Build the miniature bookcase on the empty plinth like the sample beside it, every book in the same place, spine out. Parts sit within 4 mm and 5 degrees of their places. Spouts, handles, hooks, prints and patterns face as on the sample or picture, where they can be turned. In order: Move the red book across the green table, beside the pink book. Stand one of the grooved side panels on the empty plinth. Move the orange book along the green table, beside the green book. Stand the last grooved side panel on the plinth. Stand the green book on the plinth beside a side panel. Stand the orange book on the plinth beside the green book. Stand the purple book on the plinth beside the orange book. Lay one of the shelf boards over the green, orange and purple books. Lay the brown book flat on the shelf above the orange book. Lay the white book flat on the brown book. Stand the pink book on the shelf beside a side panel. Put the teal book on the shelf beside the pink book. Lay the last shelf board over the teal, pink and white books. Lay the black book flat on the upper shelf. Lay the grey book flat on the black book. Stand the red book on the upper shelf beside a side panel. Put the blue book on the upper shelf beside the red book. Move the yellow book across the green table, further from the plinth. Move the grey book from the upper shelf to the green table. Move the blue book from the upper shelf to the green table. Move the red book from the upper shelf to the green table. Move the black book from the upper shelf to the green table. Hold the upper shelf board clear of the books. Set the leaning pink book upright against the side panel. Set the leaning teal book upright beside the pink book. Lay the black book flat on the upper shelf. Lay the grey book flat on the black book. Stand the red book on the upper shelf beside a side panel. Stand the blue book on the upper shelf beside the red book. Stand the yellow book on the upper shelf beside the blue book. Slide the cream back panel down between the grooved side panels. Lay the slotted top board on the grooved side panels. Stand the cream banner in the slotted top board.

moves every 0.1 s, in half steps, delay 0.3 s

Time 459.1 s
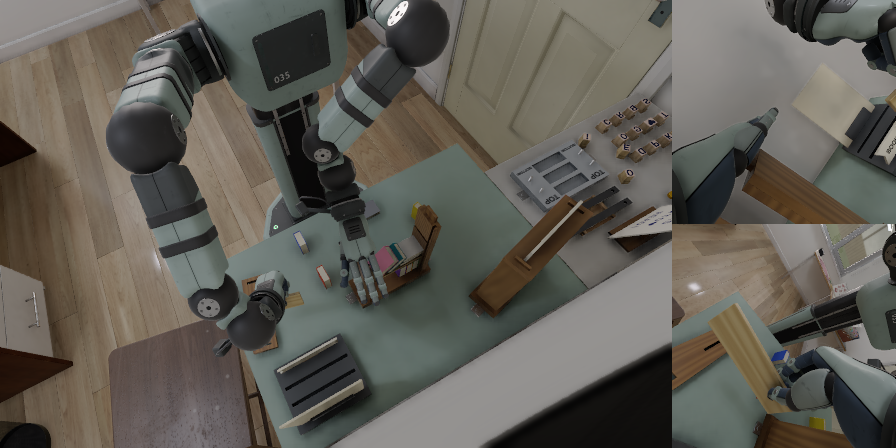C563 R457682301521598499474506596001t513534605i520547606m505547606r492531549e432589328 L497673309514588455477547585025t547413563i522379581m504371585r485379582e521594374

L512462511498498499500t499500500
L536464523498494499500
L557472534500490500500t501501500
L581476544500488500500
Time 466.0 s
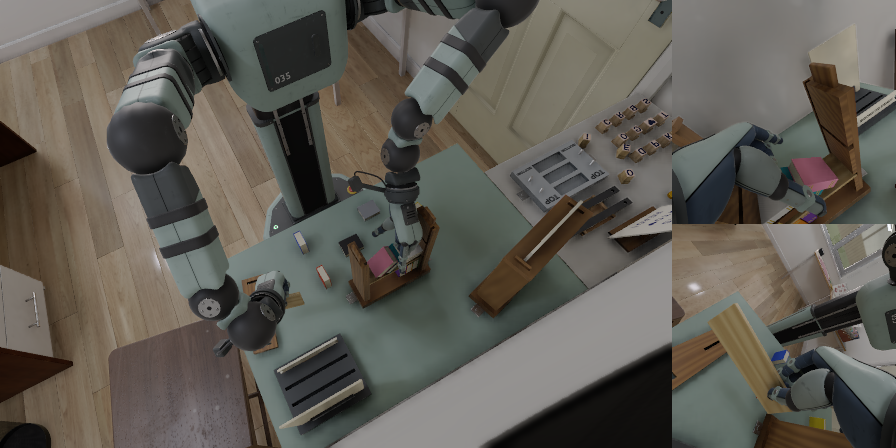C563 R457682301521598499474506596001t513534605i520547606m505547606r492531549e432589328 L513681325469593482453501588058t517509604i513412604m505464563r492467558e556593390

Lt499497500i499504500
Lt500498500i500504500
Lt500499500i500502500
Lt500494500i500507500m500500499r500499499
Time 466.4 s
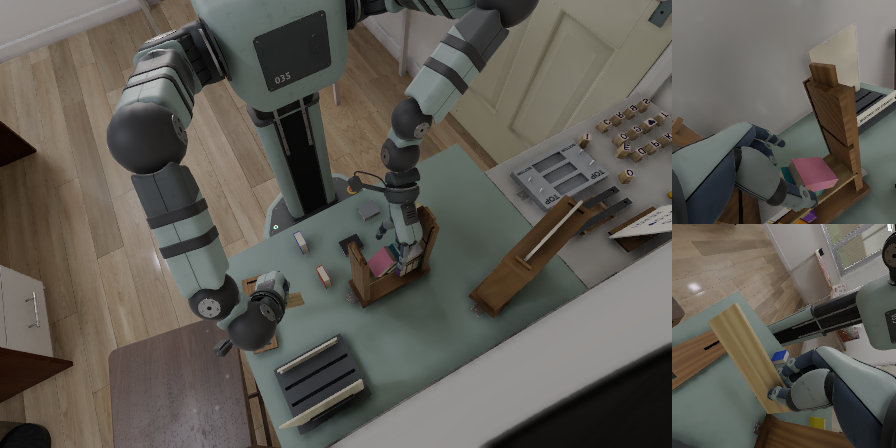C563 R457682301521598499474506596001t513534605i520547606m505547606r492531549e432589328 L513681325469593482453501588046t513500605i513419606m505463562r491467556e556593390

Lt500500499i500501500m500500501r500499500
Lt500500499i500502500m500500501
Lt500501500i500499500
hold
L499502502m500500499
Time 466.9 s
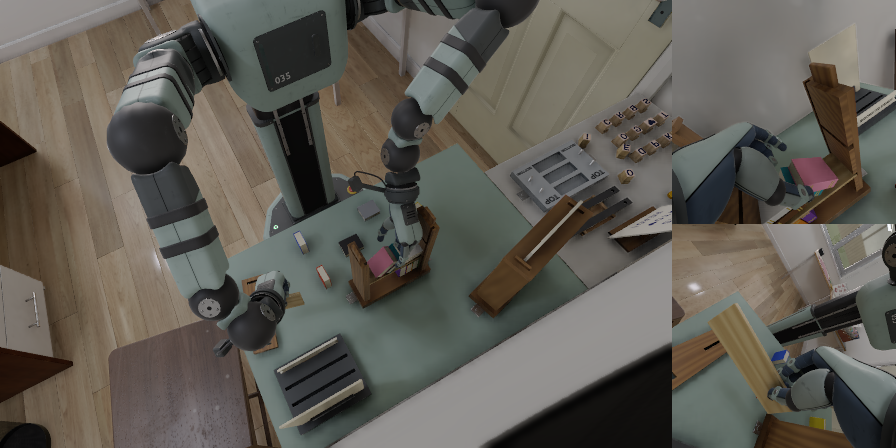C563 R457682301521598499474506596001t513534605i520547606m505547606r492531549e432589328 L513681325469593482453501588036t513494605i513427605m505464562r491466555e556593390

L498510504r500501500
L498520504500502500500
L496526503
L497526501500502500500
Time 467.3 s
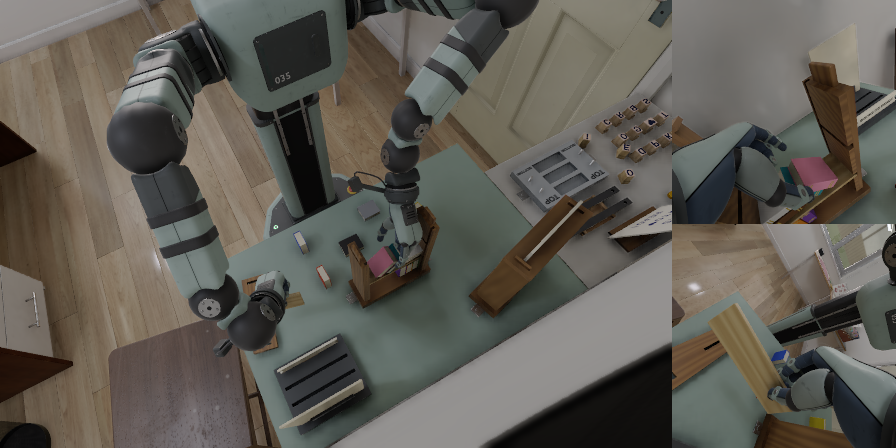C563 R457682301521598499474506596001t513534605i520547606m505547606r492531549e432589328 L512681325469593482453501588037t513495605i513427606m505464563r491466556e556593390

L497520501
L498512504498502499500
L498506504
L499500502500500500500
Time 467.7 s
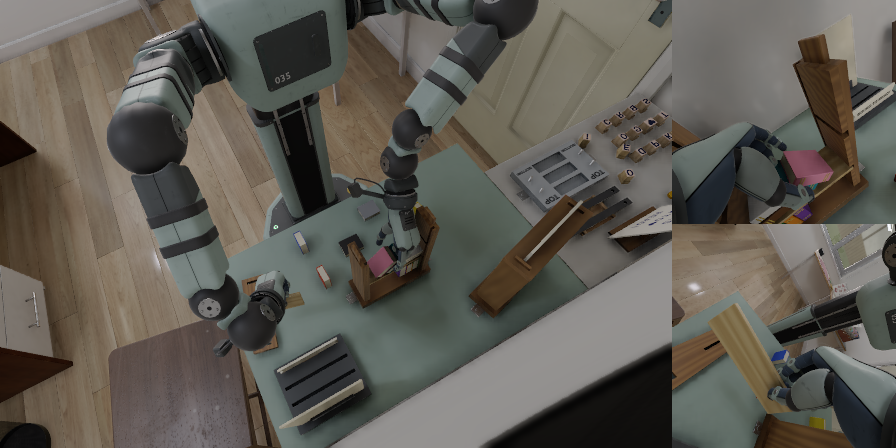C563 R458682301521598499474506596001t513534605i520547606m505547606r492531549e432589328 L512687325468593483454501589037t513495605i513427606m505464562r491467556e556597389

hold
hold
hold
hold
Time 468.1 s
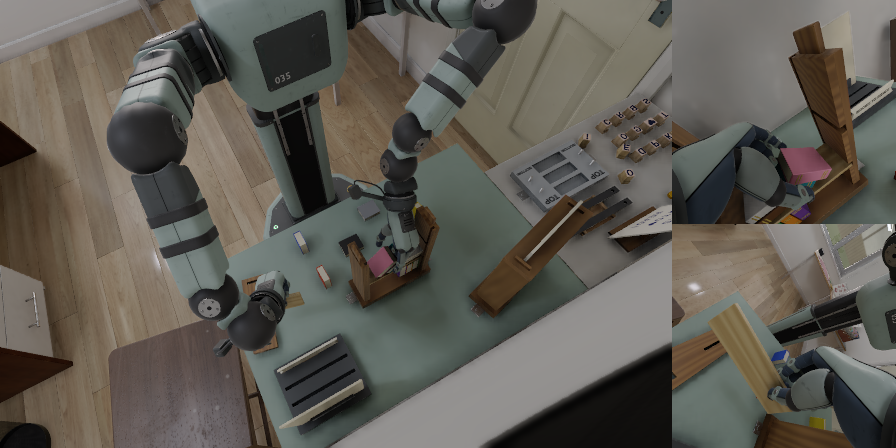C563 R457682301521598499474506596001t513534605i520547606m505547606r492531549e432589328 L512688325469593483455501589037t513495605i513427606m505464562r491467556e556598388

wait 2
Lt500498500i500503500
Lt500497500i500504500
Li500504500
Lt500497500i500504500
Lt500497500i500504500
Lt500497500i500505500
Lt500497500i500505500
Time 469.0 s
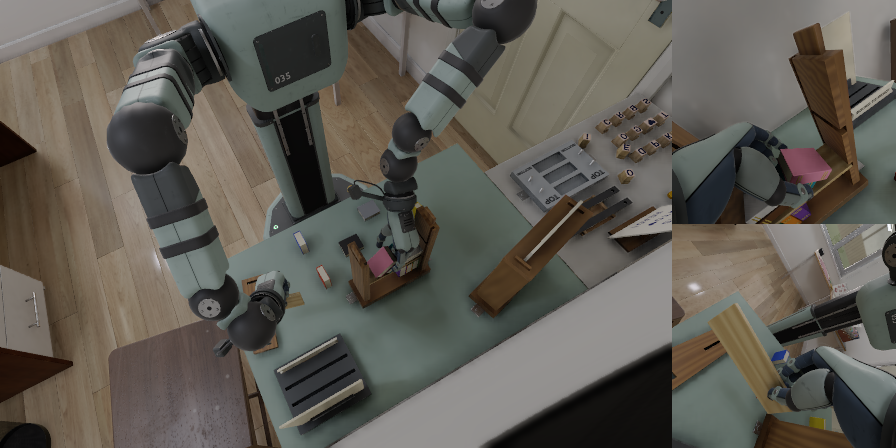C563 R457682301521598499474506596001t513534605i520547606m505547606r492531549e432589328 L512688325469593482455501589033t513493605i513430606m505464562r491467556e556598388

Lt500496500i500505500
Lt500496500i500506500
Lt500496500i500503500
Li500504499
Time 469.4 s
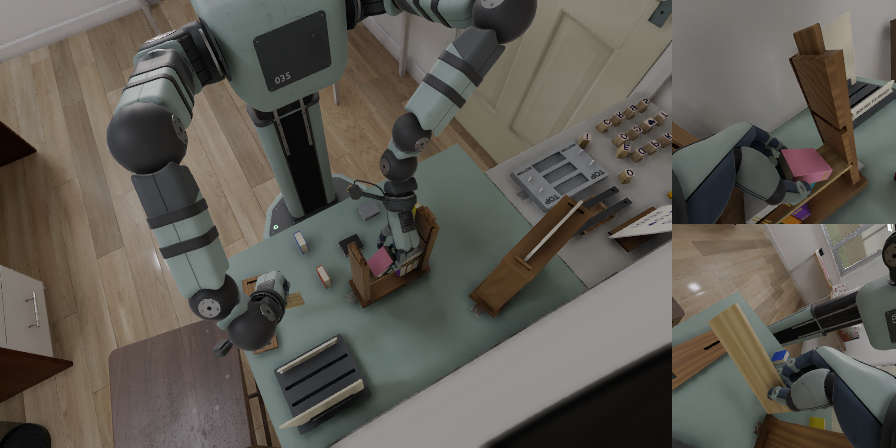C563 R457682301521598499474506596001t513534605i520547606m505547606r492531549e432589328 L512688325469593482455501589028t513490605i513435606m505464562r491467556e556598388

Lt500493499i501508498m500500498r500500498
Lm500500497
Lt500492499i501508499r500500497
L497496501m500500497
L494492499m500500497r500500498
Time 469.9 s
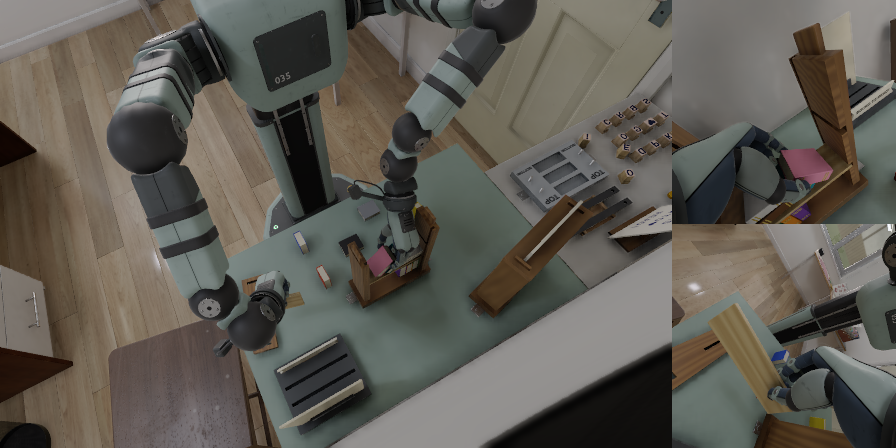C563 R457682301521598499474506596001t513534605i520547606m505547606r492531549e432589328 L512688325469593483455501589024t513488605i513438605m505464561r491467555e556598388

L489492495t501492499r500500498
L486496493
L481498493502500501500m500500498r500500498
L481498493
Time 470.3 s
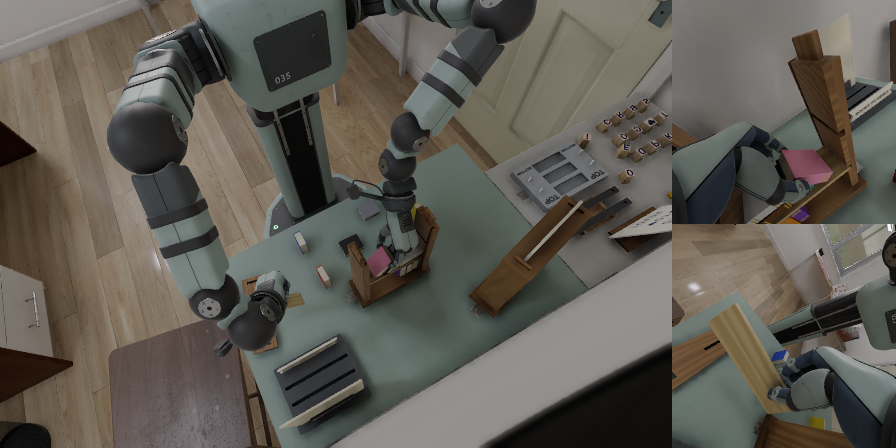C563 R458682301521598499474506596001t513534605i520547606m505547606r492531549e432589328 L511687324469593482455501589024t512488605i513438605m505464557r492467552e555597388

L483494494
L487488495500498500500m500499499r500499499
L488484496
L487484495
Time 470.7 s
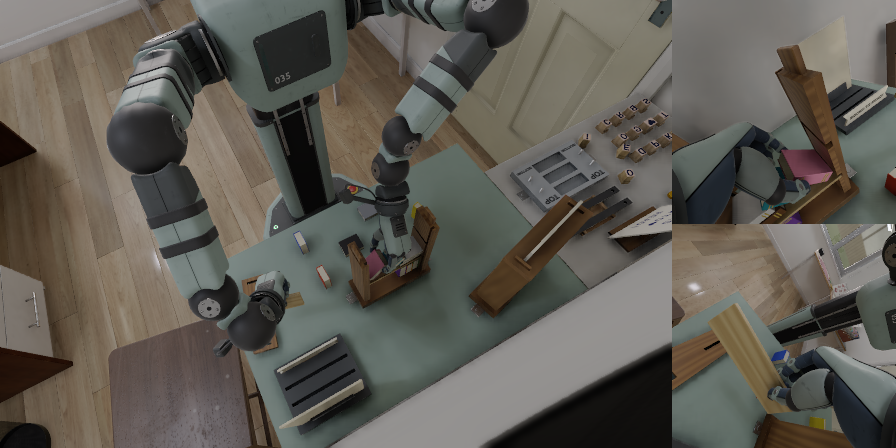C563 R457682301521598499474506596001t513534605i520547606m505547606r492531549e432589328 L507687322468593483455500589024t513488605i513438605m505464555r492467550e552597385

L484486496
L484486496r500499499
L487488495
L485490494
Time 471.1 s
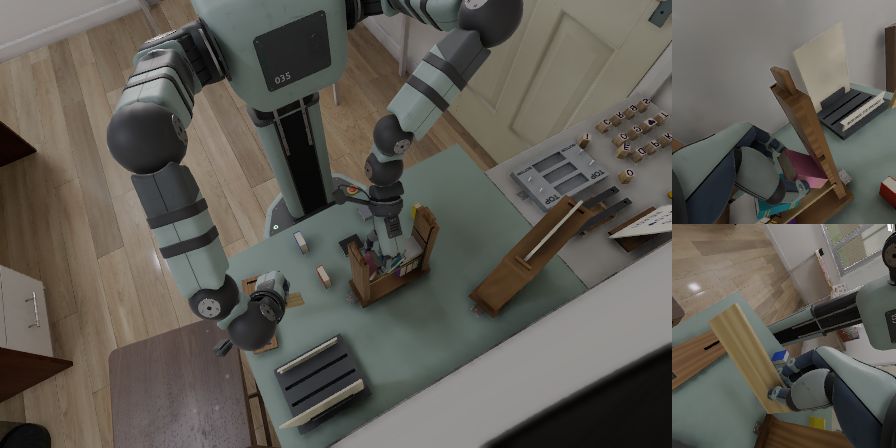C563 R457682301521598499474506596001t513534605i520547606m505547606r492531549e432589328 L505685321468593483454500589024t513488605i513438605m505463554r491466549e549596384

L488494496
hold
hold
hold
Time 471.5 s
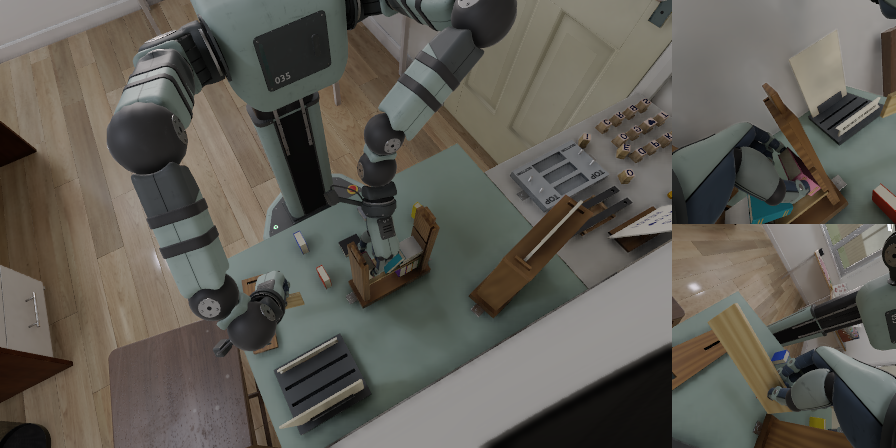C563 R457682301521598499474506596001t513534605i520547606m505547606r492531549e432589328 L501683319468593483454500589025t512488605i513438605m505463554r491465548e546595383

hold
hold
L503502504501500498500
L504506505503498495500
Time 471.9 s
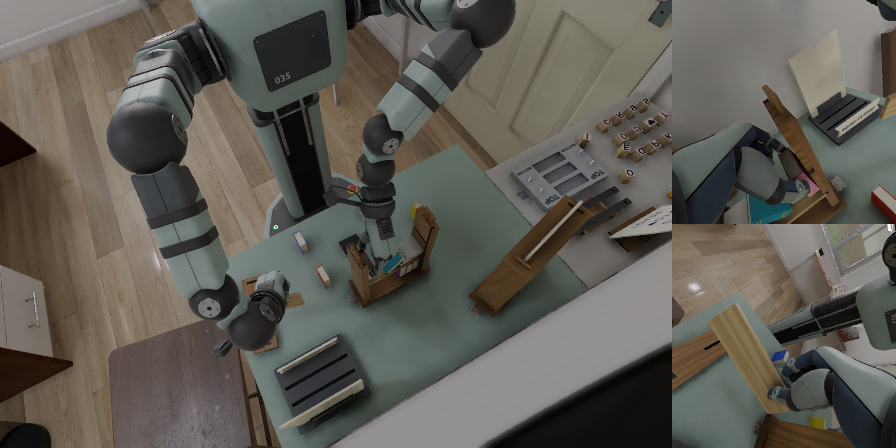C563 R458682301521598499474506596001t513534605i520547606m505547606r492531549e432589328 L501682319468593483454500589025t512488605i513438605m505463554r491465548e546594382

L501510503503498495500e491510491
L498512499503498495500e489512490
L499512497e489514490
L496510498
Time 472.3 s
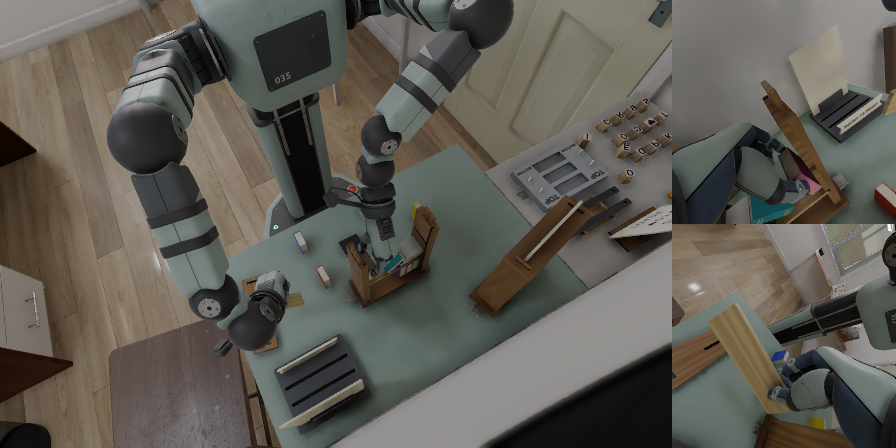C563 R458682301521598499474506596001t513534605i520547606m505547606r492531549e432589328 L502683319470594484453500588025t512488605i513438605m505463554r491465548e545595382

L497506501
hold
hold
hold
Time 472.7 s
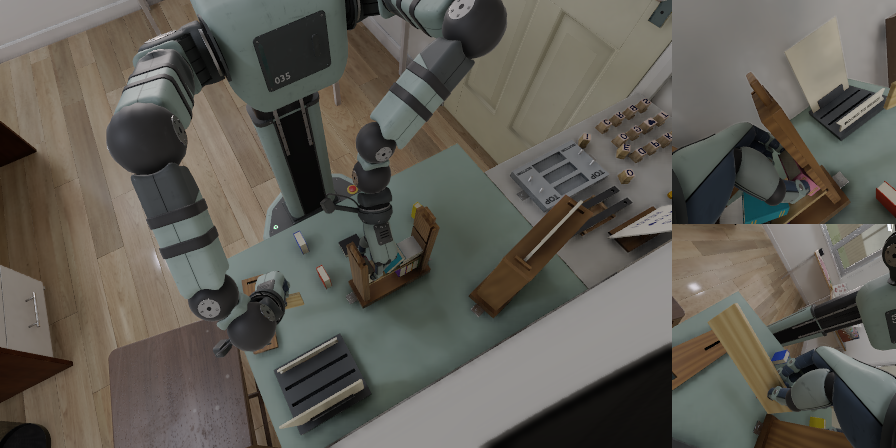C563 R457682301521598499474506596001t513534605i520547606m505547606r492531549e432589328 L501686318473595485453500588024t512488605i513438605m505463554r491465548e543597380

hold
Lt501496500i500504500
Lt499500500i500500501
Lt500501500i500499500
Lt500501500
Lt500501500i500499499
Lt500501500i500499500
Lt500505500i500495500
Lt500507500i500490500m500501504r500501503
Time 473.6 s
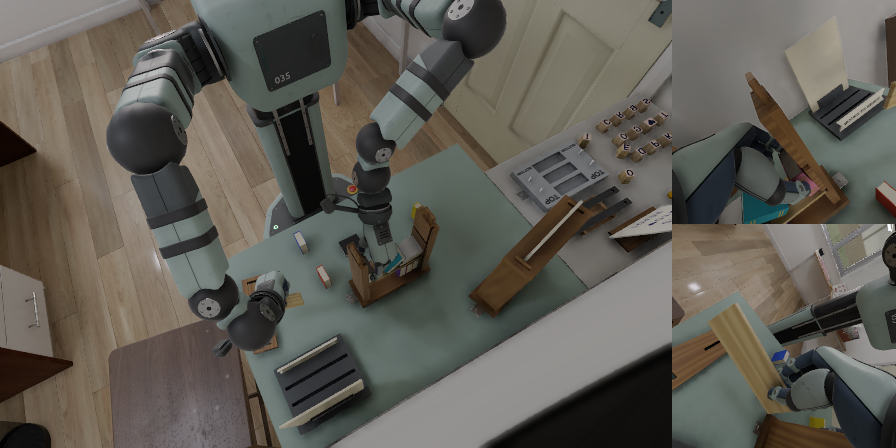C563 R457682301521598499474506596001t513534605i520547606m505547606r492531549e432589328 L501686318473595485453500588027t512489605i513437606m505463554r491465548e543597380

Lm500501506r500501505
Lt500503500m500501506r500501505
Lt501500500m500500504r500501504
Lt500499500
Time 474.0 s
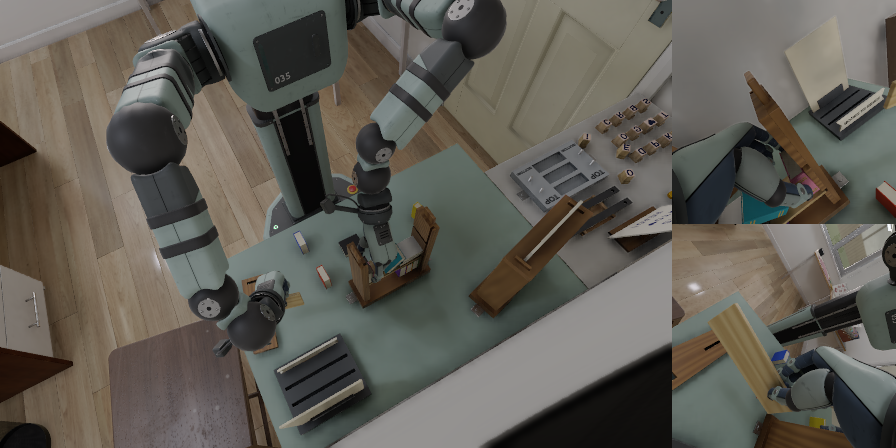C563 R457682301521598499474506596001t513534605i520547606m505547606r492531549e432589328 L501686318473595485453500588035t512494605i513430606m505463556r492465550e543597380

L501492503m500500502r500500502
L501482503
L508474506501500498500
L519470512503500495500
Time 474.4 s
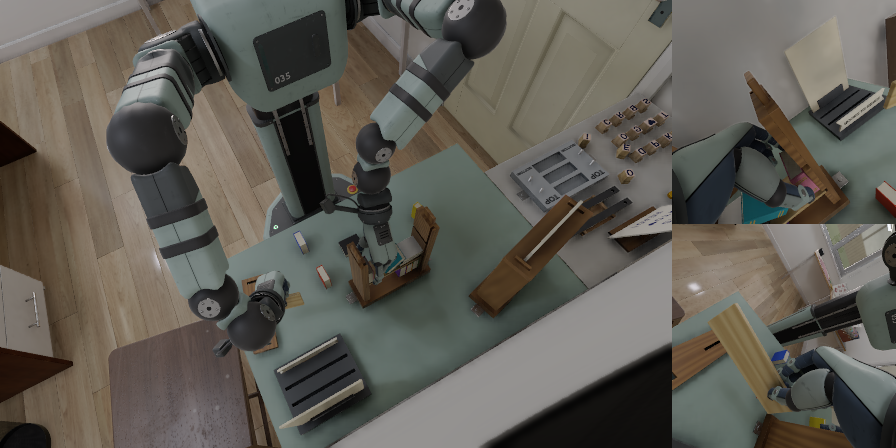C563 R457682301521598499474506596001t513534605i520547606m505547606r492531549e432589328 L501686318473595485453500588037t513495605i513426605m505464561r492466554e543597380

L532470521506500488500
L550472530512502481500
L555482533512502481500
L548498529511500483500
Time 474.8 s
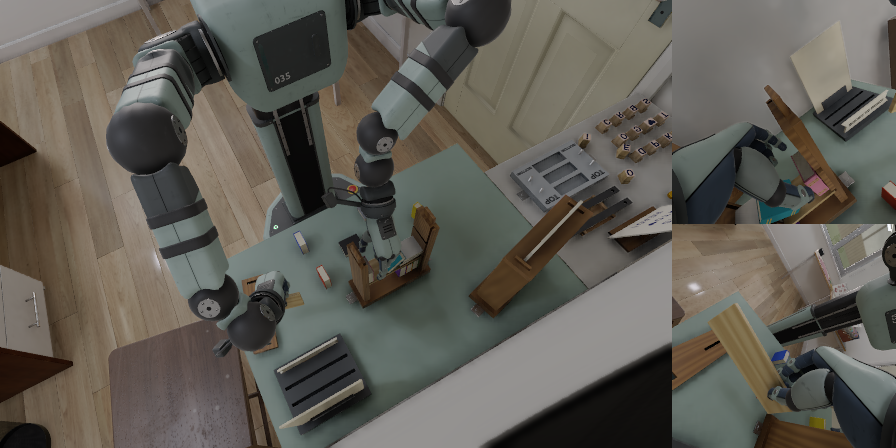C563 R457682301521598499474506596001t513534605i520547606m505547606r492531549e432589328 L504681319476596487453500588037t512495605i513426605m505464563r492466555e544593382

L532512521506500488500
L515520510504500493500
L506518505
L501508503
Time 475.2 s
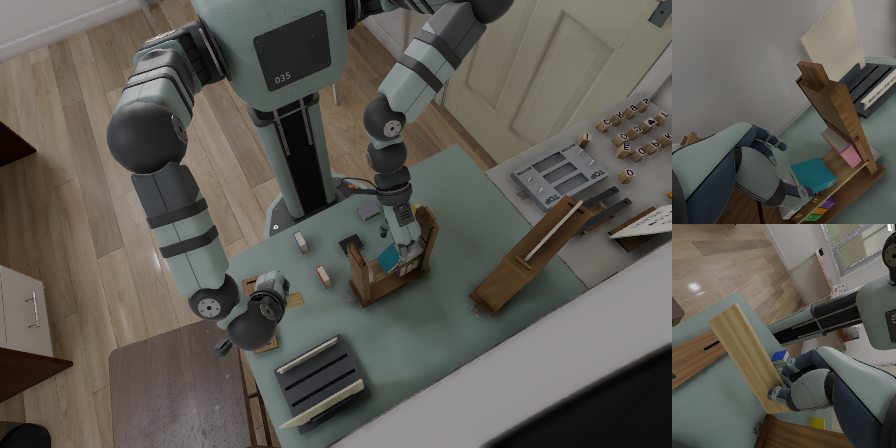C563 R458682301521598499474506596001t513534605i520547606m505547606r492531549e432589328 L515679326488599495453499588037t512495605i513426605m505464563r492466555e545587385

hold
hold
hold
hold
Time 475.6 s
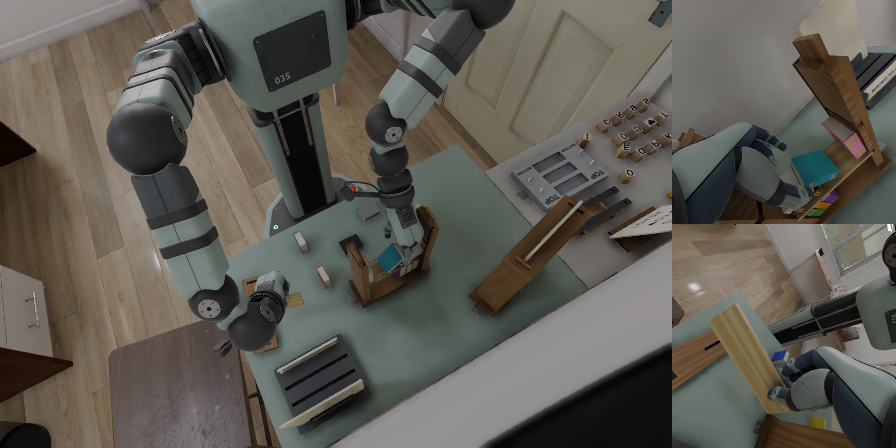C563 R457682301521598499474506596001t513534605i520547606m505547606r492531549e432589328 L516682326490599496453499588037t512495605i513426605m505464563r492466555e545588385

L499506502
L499514502
L501522503499502502500e510526494
L503526504
L503524504
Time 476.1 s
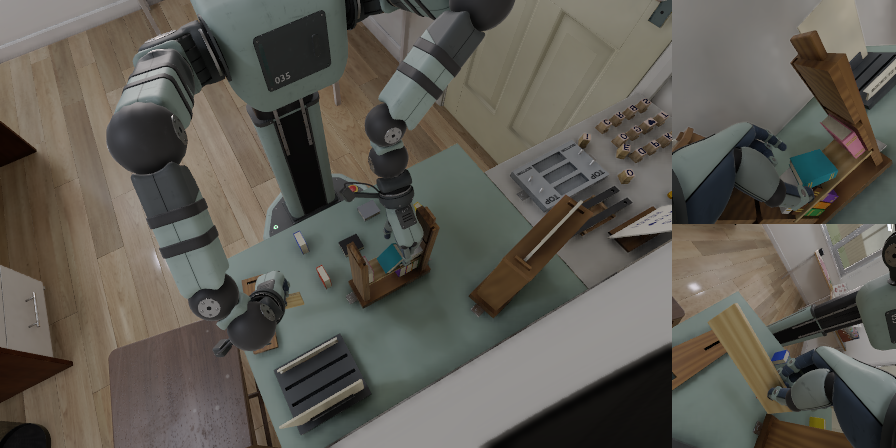C563 R457682301521598499474506596001t513534605i520547606m505547606r492531549e432589328 L516683326490599496453499588037t512495605i513426605m505464563r492466555e545588384

L500518504
hold
hold
hold
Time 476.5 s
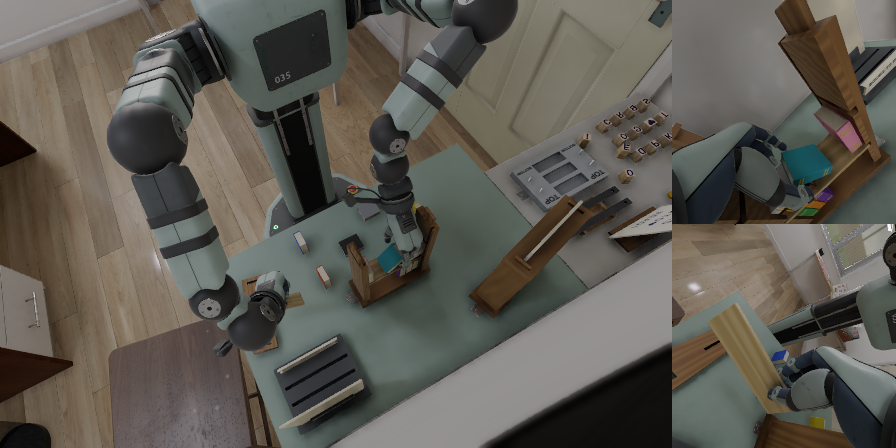C563 R458682301521598499474506596001t513534605i520547606m505547606r492531549e432589328 L516688326489599496454499589037t512495605i513426605m505464563r492466555e546593383

hold
Lt500498500i500503500
Lt500496500i500505500
hold
Lt500496500i500505500
Lt500497500i500505500
L501500503t500496500i500505500
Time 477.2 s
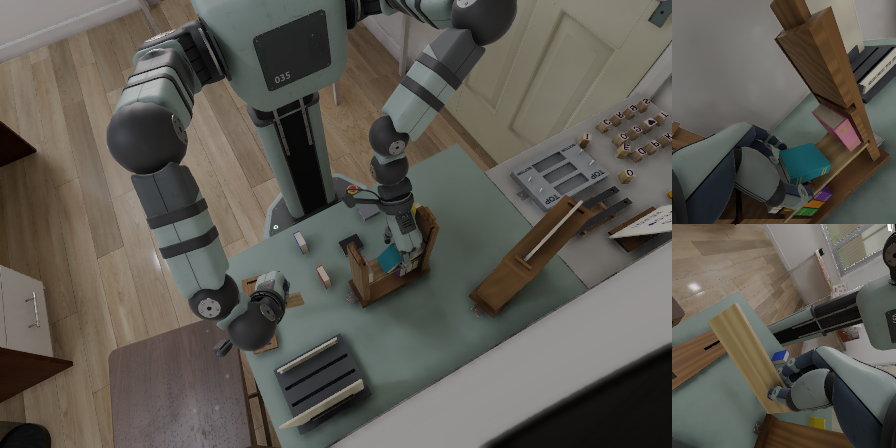C563 R457682301521598499474506596001t513534605i520547606m505547606r492531549e432589328 L516689326489599496454499589035t512494605i513429605m505464563r492466555e546594383

Lt500496500i500505500
Lt500496500i500505500
Lt500496500i500503500
Li500504499m500500499
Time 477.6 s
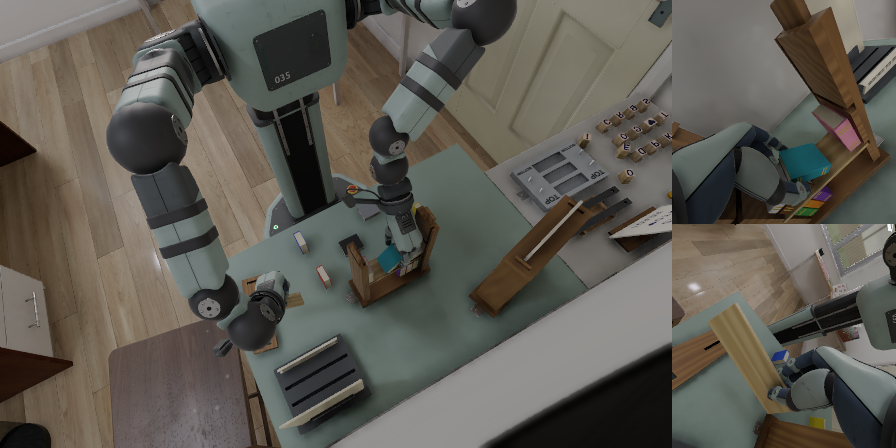C563 R457682301521598499474506596001t513534605i520547606m505547606r492531549e432589328 L516689326490599496454499589027t512489605i513435605m505464563r492466555e546594383

Lt501495499i501506499m500500498r500500497
Lm500500497
Lt500494499i500506499m500500497
Li500506499m500500497r500500498
L497496501m500500497r500500498
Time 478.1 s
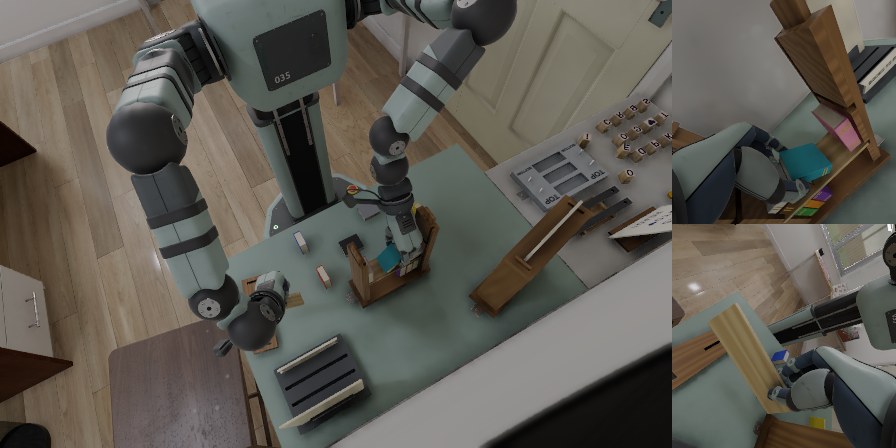C563 R457682301521598499474506596001t513534605i520547606m505547606r492531549e432589328 L516689326490599496454499589024t513487605i513437605m505464561r492466554e546594383

L496492500
L492490498
L487494495497500501500m500499498r500499499
L482498495
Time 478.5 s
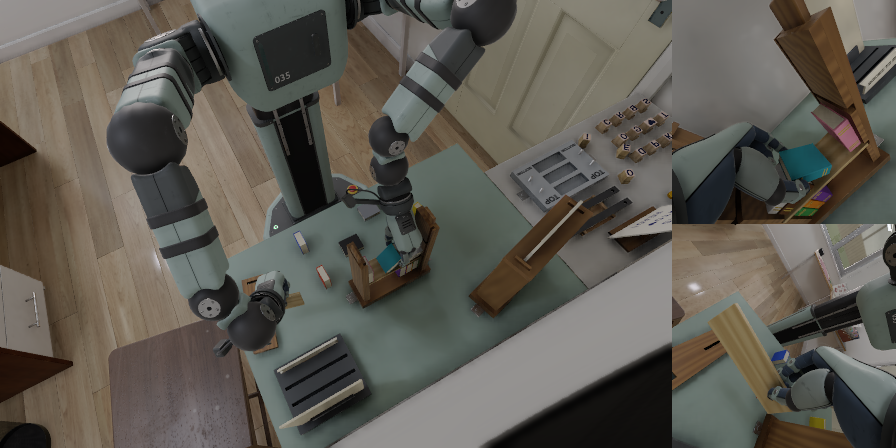C563 R457682301521598499474506596001t513534605i520547606m505547606r492531549e432589328 L516689326489599496454499589024t512487604i512438605m505464558r492466551e546594383

L482500495
L484498496
L484496496
L485494494498500499500
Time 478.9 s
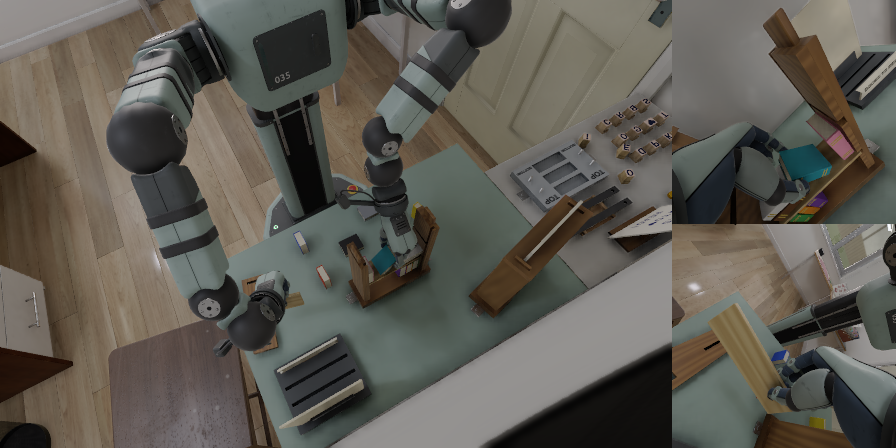C563 R457682301521598499474506596001t513534605i520547606m505547606r492531549e432589328 L513688325489599495454500589024t512487604i512438605m505463556r492465550e544593382

L487490495
L488486496499500502500
L489484499
L488486496499500502500
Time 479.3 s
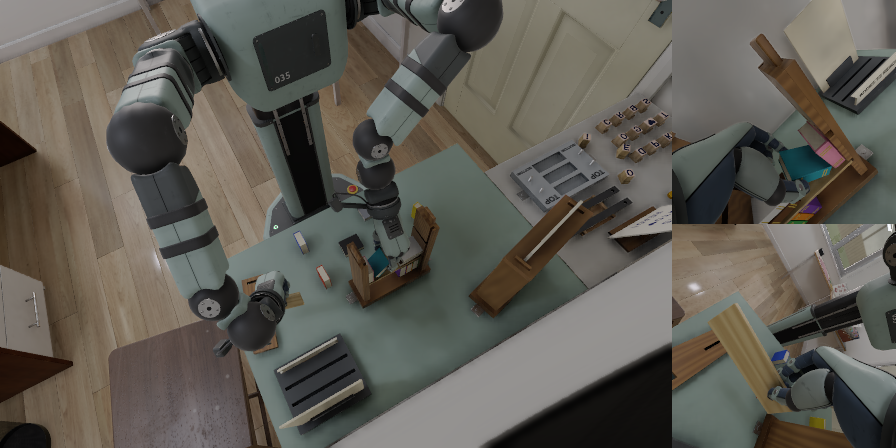C563 R457682301521598499474506596001t513534605i520547606m505547606r492531549e432589328 L510688323489599494454500589024t512487604i512438605m505463555r492465550e541593380

L487488495
L486490497499500502500
L486492497498500504500
L490494497
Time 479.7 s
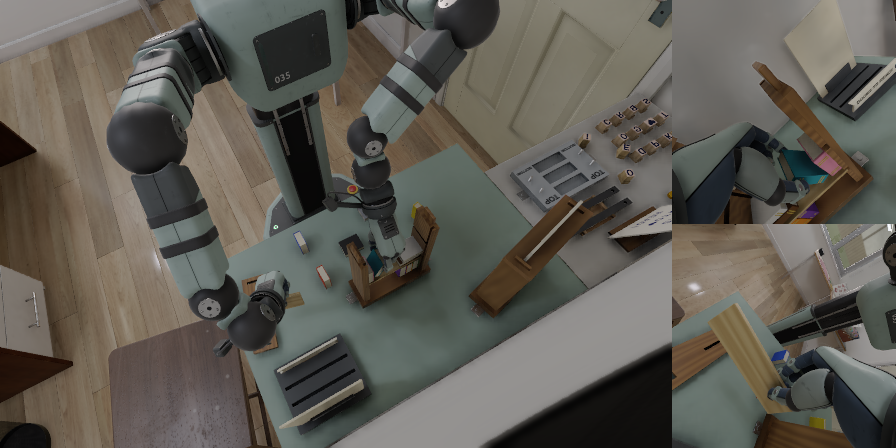C563 R458682301521598499474506596001t513534605i520547606m505547606r492531549e432589328 L507685322488599494454500589024t512487604i512438605m505463555r492465550e539592380

hold
hold
hold
hold
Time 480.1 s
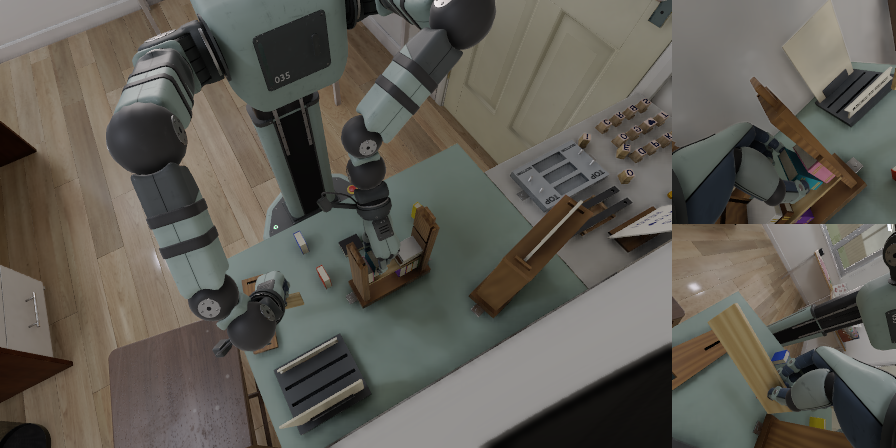C563 R457682301521598499474506596001t513534605i520547606m505547606r492531549e432589328 L504683320487599493454500589024t512487604i512438605m505463555r492465550e537592379

hold
L503502504503500495500
L504508505504500488500
L501510503504500488500
L497510501504498493500
L496510500502498496500
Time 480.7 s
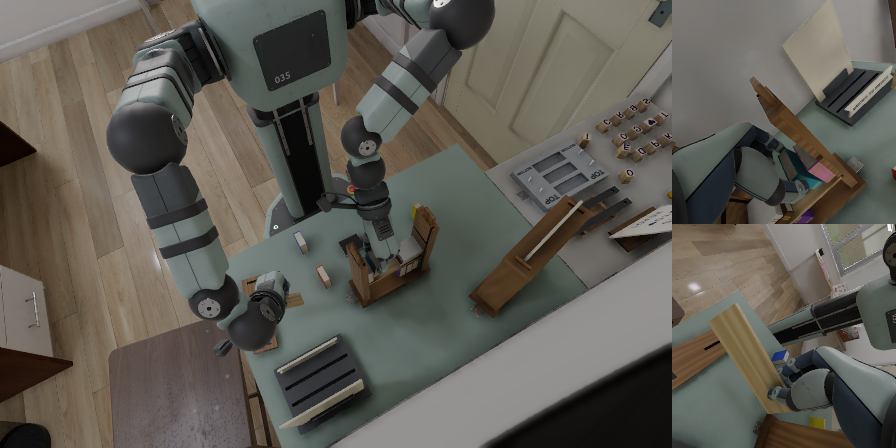C563 R457682301521598499474506596001t513534605i520547606m505547606r492531549e432589328 L505683321489599494454500589024t512487604i512438605m505463555r492465550e537592379

L496510498501500498500
L498506499
hold
hold
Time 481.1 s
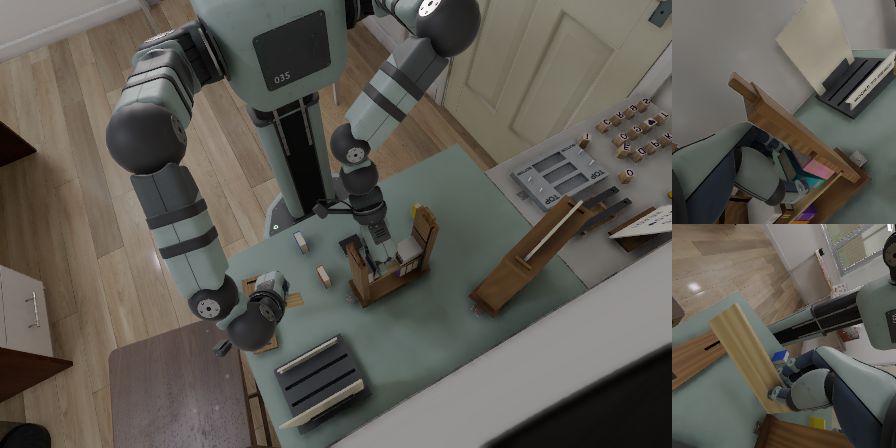C563 R457682301521598499474506596001t513534605i520547606m505547606r492531549e432589328 L504686320495600497453501588024t512487604i512438605m505463555r492465550e532593377

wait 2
L501498503
L500494504
L501494507500502500500
L501496507500504500500
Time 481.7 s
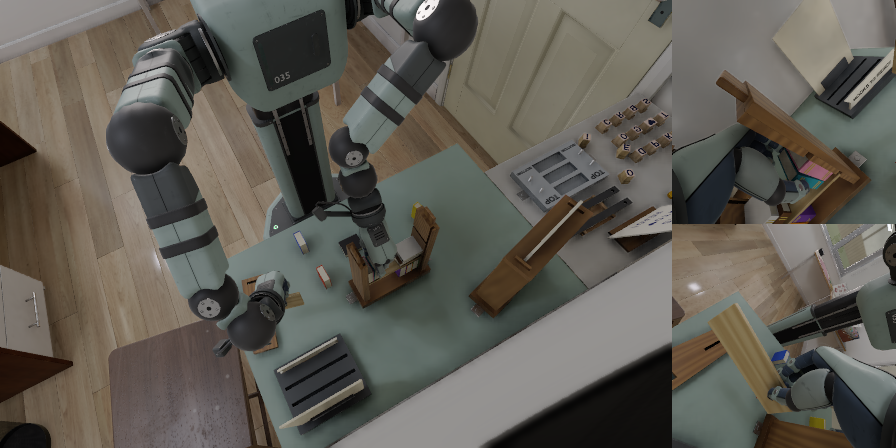C563 R457682301521598499474506596001t513534605i520547606m505547606r492531549e432589328 L504687320495600497454500589024t512487604i512437605m505463555r492465550e531594376

L502500505
L502504505
hold
hold
